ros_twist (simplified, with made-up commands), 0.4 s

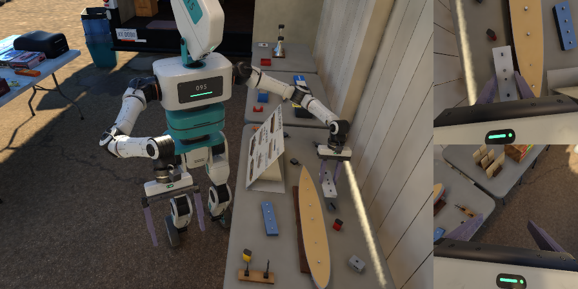R 689 -271 324, 46 -1 -89, -3 -100 0, 128. L 544 448 125, 20 -11 -97, -50 -87 -1, 47. Base. Camera 1176 -354 1016, -73 30 -61, 38 92 0

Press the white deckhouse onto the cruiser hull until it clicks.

right_twist: {linear: {x: 0.000, y: 0.000, z: 0.000}, angular: {x: 0.00, y: 0.00, z: 0.00}}
right_gripper: {position: 0.128}
left_twist: {linear: {x: 0.029, y: -0.208, z: 0.002}, angular: {x: 0.00, y: 0.00, z: -0.05}}
left_gripper: {position: 0.036}
cmd_vel: {linear: {x: 0.000, y: 0.000}, angular: {z: 0.000}}
